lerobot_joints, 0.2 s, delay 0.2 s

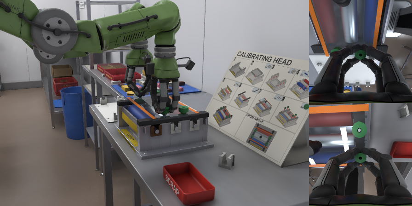R joints -11 -29 80 50 136 126 -123, 455 -124 119, 0 1 -100, -2 -100 -1, 1, tips 19 -9 145, 18 8 145, -18 7 145, -18 -7 144. L joints -15 -5 35 85 114 155 127, 458 96 121, -1 0 -100, -100 3 1, 0, tips 19 8 145, 18 -7 145, -18 -9 146, -18 8 145. Torso joints 848. Base. Camera 98 -925 381, 36 89 -27, 93 -38 0
{"right_j1.pos": -10.9, "right_j2.pos": -28.6, "right_j3.pos": 79.9, "right_j4.pos": 49.9, "right_j5.pos": 135.6, "right_j6.pos": 126.5, "right_j7.pos": -122.7, "right_grip.pos": 1, "right_thumb_x.pos": 18.7, "right_thumb_y.pos": -8.8, "right_thumb_z.pos": 145.5, "right_index_x.pos": 18.4, "right_index_y.pos": 8.4, "right_index_z.pos": 145.3, "right_middle_x.pos": -18.4, "right_middle_y.pos": 7.2, "right_middle_z.pos": 144.7, "right_ring_x.pos": -18.4, "right_ring_y.pos": -7.3, "right_ring_z.pos": 144.5, "left_j1.pos": -15.1, "left_j2.pos": -5.4, "left_j3.pos": 35.3, "left_j4.pos": 85.2, "left_j5.pos": 113.9, "left_j6.pos": 155.1, "left_j7.pos": 127.5, "left_grip.pos": 0, "left_thumb_x.pos": 19.0, "left_thumb_y.pos": 8.2, "left_thumb_z.pos": 145.2, "left_index_x.pos": 18.4, "left_index_y.pos": -6.8, "left_index_z.pos": 145.3, "left_middle_x.pos": -18.4, "left_middle_y.pos": -9.0, "left_middle_z.pos": 145.6, "left_ring_x.pos": -18.4, "left_ring_y.pos": 7.7, "left_ring_z.pos": 145.3, "t1.pos": 847.5, "forward.pos": 0.0, "left.pos": 0.0, "turn_left.pos": 0.0}

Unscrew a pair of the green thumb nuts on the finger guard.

{"right_j1.pos": -11.1, "right_j2.pos": -30.6, "right_j3.pos": 84.8, "right_j4.pos": 45.5, "right_j5.pos": 136.8, "right_j6.pos": 123.7, "right_j7.pos": -155.9, "right_grip.pos": 0, "right_thumb_x.pos": 18.9, "right_thumb_y.pos": -9.5, "right_thumb_z.pos": 145.2, "right_index_x.pos": 18.4, "right_index_y.pos": 8.3, "right_index_z.pos": 146.2, "right_middle_x.pos": -18.4, "right_middle_y.pos": 7.1, "right_middle_z.pos": 145.7, "right_ring_x.pos": -18.4, "right_ring_y.pos": -7.2, "right_ring_z.pos": 145.3, "left_j1.pos": -15.1, "left_j2.pos": -1.7, "left_j3.pos": 27.8, "left_j4.pos": 90.8, "left_j5.pos": 109.2, "left_j6.pos": 160.5, "left_j7.pos": 158.2, "left_grip.pos": 6, "left_thumb_x.pos": 18.6, "left_thumb_y.pos": 15.4, "left_thumb_z.pos": 146.3, "left_index_x.pos": 18.4, "left_index_y.pos": -13.4, "left_index_z.pos": 146.4, "left_middle_x.pos": -18.4, "left_middle_y.pos": -14.5, "left_middle_z.pos": 145.8, "left_ring_x.pos": -18.4, "left_ring_y.pos": 13.9, "left_ring_z.pos": 146.3, "t1.pos": 847.7, "forward.pos": 0.0, "left.pos": 0.1, "turn_left.pos": 0.0}
